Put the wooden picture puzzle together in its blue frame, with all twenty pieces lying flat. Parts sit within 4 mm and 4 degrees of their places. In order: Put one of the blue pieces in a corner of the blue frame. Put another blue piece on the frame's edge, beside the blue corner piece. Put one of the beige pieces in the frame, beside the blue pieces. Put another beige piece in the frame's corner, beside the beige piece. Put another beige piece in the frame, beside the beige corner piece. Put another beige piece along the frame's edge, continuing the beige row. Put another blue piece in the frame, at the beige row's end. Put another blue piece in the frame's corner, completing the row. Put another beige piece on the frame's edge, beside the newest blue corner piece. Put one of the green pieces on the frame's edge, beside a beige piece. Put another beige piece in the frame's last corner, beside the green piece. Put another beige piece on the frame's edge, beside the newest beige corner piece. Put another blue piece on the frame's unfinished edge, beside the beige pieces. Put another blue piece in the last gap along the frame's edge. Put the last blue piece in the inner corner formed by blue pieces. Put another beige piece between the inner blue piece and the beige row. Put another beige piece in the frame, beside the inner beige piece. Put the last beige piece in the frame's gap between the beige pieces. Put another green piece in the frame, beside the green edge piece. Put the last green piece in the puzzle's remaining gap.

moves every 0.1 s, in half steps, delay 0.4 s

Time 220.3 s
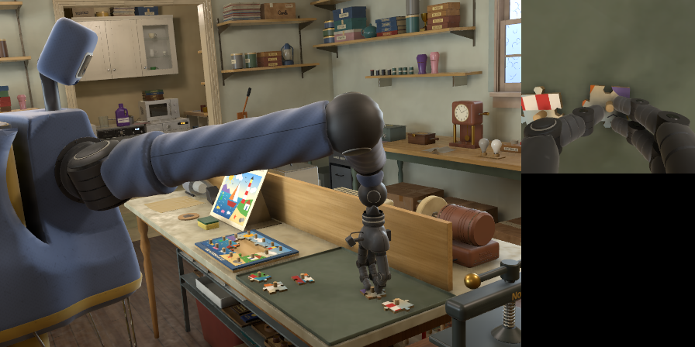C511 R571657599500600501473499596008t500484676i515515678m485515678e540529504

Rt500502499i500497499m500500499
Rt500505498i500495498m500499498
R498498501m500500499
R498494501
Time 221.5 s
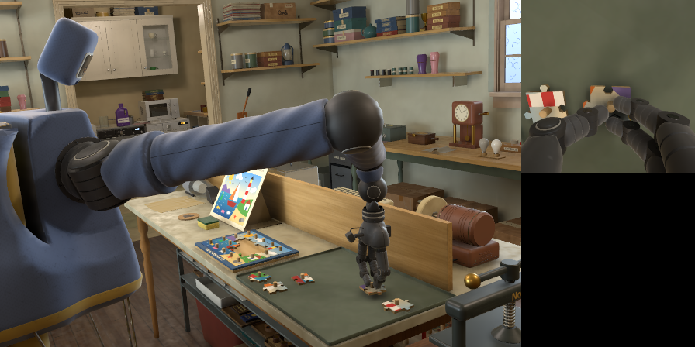C511 R571653599500600501473499596000t500489676i515516678m485508677e540528503

hold
hold
hold
R493480506e499488504
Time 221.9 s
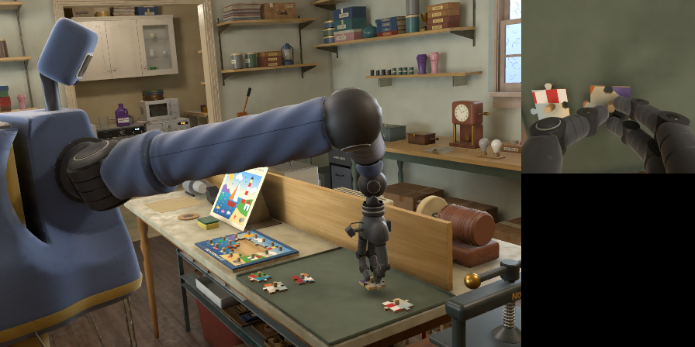C511 R571650599500600501473499596000t500489676i515516678m485508677e540527502

R487460514
R472446533
R457442552499498498500
R444444572e507468554
R433452586500496500500e509470568
R427466594e511476580
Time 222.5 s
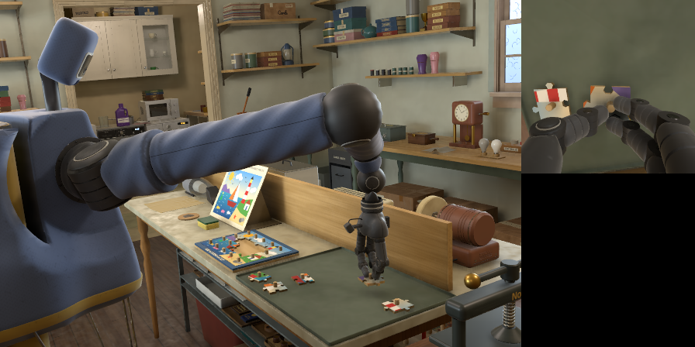C511 R570646601500600501472499596000t500489676i515516678m485508677e539524503

R425480594501496502500e510482585
R424488599501494502500e510488591
R424494597500494500500e507492598
R424496599500496500500e505494596
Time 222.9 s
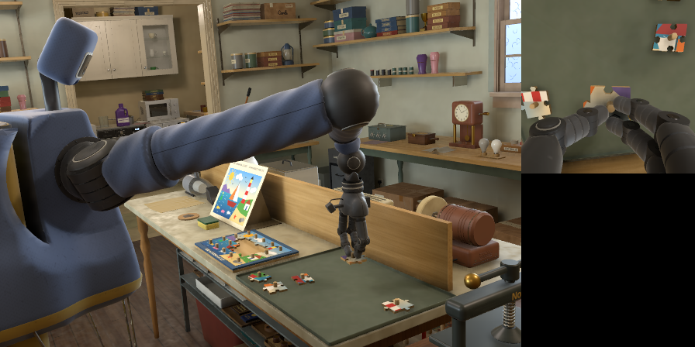C511 R558635616501600501471499596000t500489676i515516678m485508677e540517513

R424498597500496500500e502498599
R423498599501494502500e498500601
R423498599502494501500e492500602
R424498599502494499500e488500601
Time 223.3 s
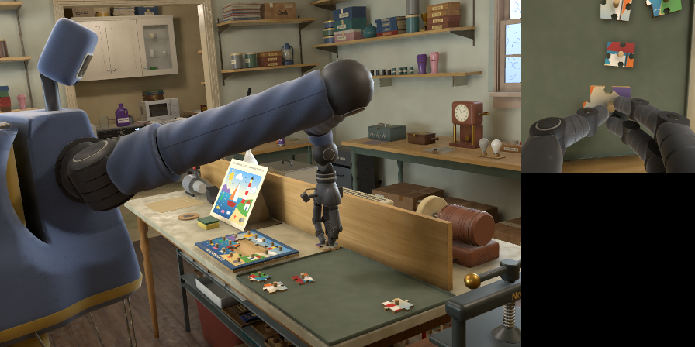C511 R542632638501600501467500594000t500489676i515516678m485508677e542513535

R424498597502494499500e484504604
R424498597502494499500e480506604
R424498597502494499500e475504601
R424500597500494500500e470508604
